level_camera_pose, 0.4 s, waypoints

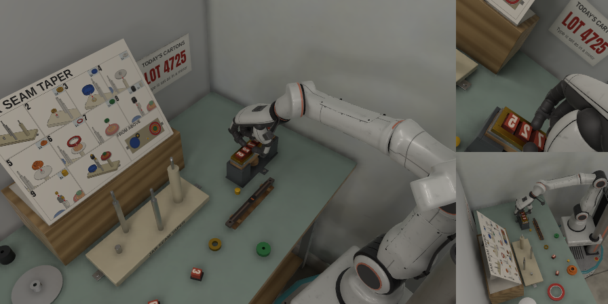R 59 826 824, -2 100 2, -76 -3 65, 11, tips 24 42 151, 26 86 153, 9 62 93, -14 58 83, -30 58 75. Camera 920, -1 71 70, 100 1 0
R515707456498600502424497565011t500500500i500500500m500500500r500500500l500500500

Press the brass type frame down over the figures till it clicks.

R515704456499600501423498564029t501486520i496518520m500499510r500500504l501498506
